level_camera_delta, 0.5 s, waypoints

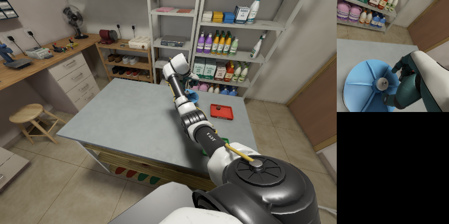R 137 457 654, 0 100 0, 81 0 58, 33, tips 15 13 124, 15 79 125, 6 44 73, -10 40 65, -21 38 58. Base. Head -33 45. Camera 1460, 1 73 69, 100 -1 0

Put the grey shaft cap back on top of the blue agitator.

R499443479501469499499t500501500i500500500m500500500r500501501l500501502 B500500500
